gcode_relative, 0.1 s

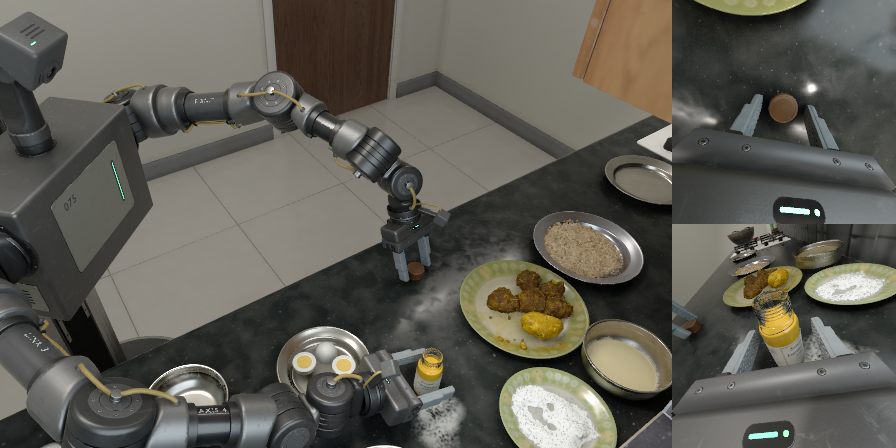R 809 -151 44, 76 60 -26, 62 -78 0, 73. L 756 120 18, 27 -20 -94, -60 -80 0, 58. Camera 743 -686 846, -15 73 -67, 98 20 1

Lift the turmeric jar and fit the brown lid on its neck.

T1 G91 G1 X0.0 Y0.1 Z0.0
